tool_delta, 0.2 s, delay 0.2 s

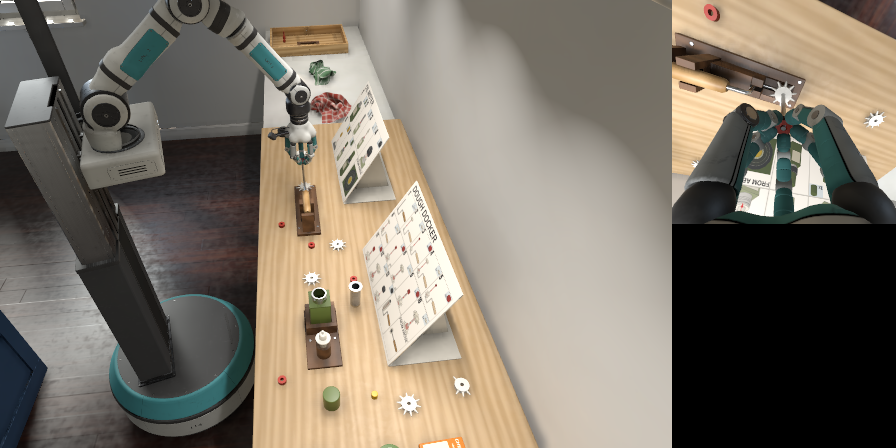R -131 903 1339, 0 100 0, 48 0 88, 16, tips 0 -16 146, 16 -5 146, 9 13 145, -9 12 145, -16 -5 146. Base. Camera 1059, -1 67 74, 100 2 0

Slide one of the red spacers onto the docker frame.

R499500560500500500485t500507496i487502493m495493496r507492494l512501494
